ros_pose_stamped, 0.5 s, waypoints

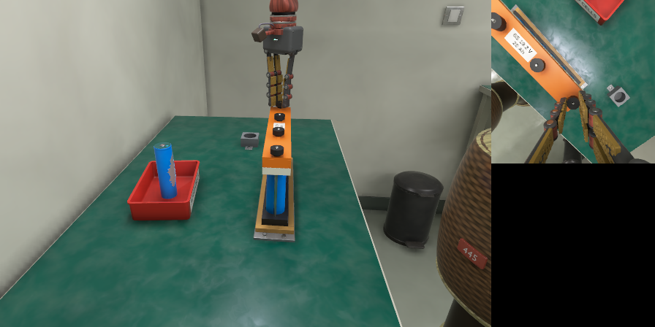R 447 -440 201, 0 0 -100, 51 -86 0, 23. Base. Camera 725 379 444, -19 -87 -45, -98 22 -1
pose: {position: {x: 0.4470, y: -0.4401, z: 0.2006}, orientation: {x: -0.964, y: -0.266, z: 0.001, w: 0.001}}
gripper: {position: 0.0228}
base: {forward: 0.0000, left: 0.0000, turn_left: 0.000}

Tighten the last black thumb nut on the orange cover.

pose: {position: {x: 0.4465, y: -0.4411, z: 0.2006}, orientation: {x: -0.964, y: 0.267, z: 0.003, w: -0.002}}
gripper: {position: 0.0340}
base: {forward: -0.0001, left: -0.0008, turn_left: 0.000}
